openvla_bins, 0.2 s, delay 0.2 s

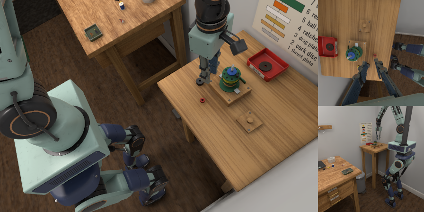R 150 -99 593, 20 45 87, -61 76 -25, 28. Base. Camera 1479, -19 -45 -87

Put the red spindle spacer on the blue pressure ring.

131 143 154 128 128 128 51 128 128 128
